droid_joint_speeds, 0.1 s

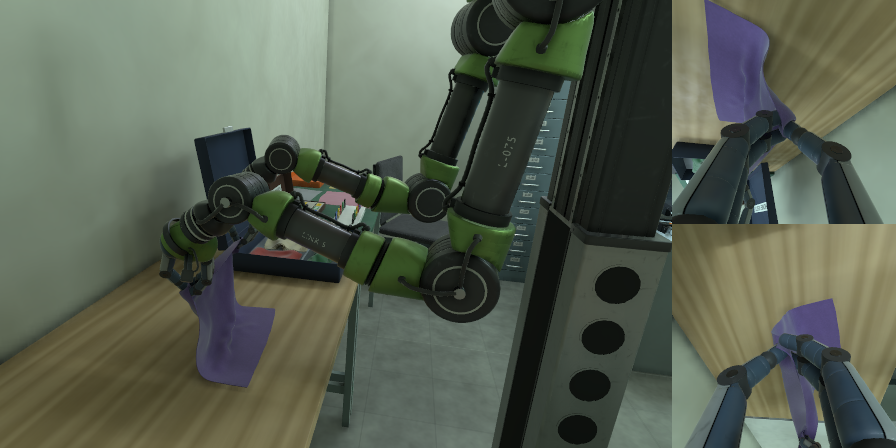R joints -13 8 104 -9 -64 -160, 594 -114 997, 15 9 -98, -99 8 -14, 0, tips 0 -3 145, 12 3 145, -12 4 147. L joints -6 2 107 -4 -56 -144, 592 133 997, 28 -34 -90, 92 37 15, 0, tips 0 3 145, 12 -3 147, -12 -3 146. Torso joints 745. Base. Camera 219 775 1356, 15 -94 -31, -98 -17 5

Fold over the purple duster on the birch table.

[0.04, 0.18, -0.51, 0.04, 0.32, -0.02, 1.00, 0.000, 0.000, 0.000, 0.000, 0.000, 0.000, 0.000, 0.000, 0.000, 0.02, 0.18, -0.49, 0.00, 0.31, 0.00, 1.00, 0.000, 0.000, 0.000, 0.000, 0.000, 0.000, 0.000, 0.000, 0.000, 0.000, 0.000, 0.000, 0.00]
